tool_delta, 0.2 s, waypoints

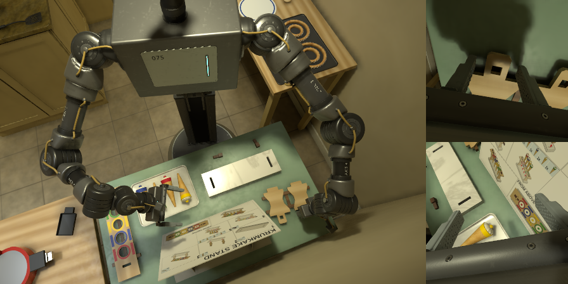R -152 938 123, 71 71 -1, -1 0 -100, 110. L 363 1125 125, 0 100 0, -97 0 -23, 62. Base. Camera 1149, -3 93 37, 100 3 0

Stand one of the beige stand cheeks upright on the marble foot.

R500500500 L500501508500500500500 B500500500
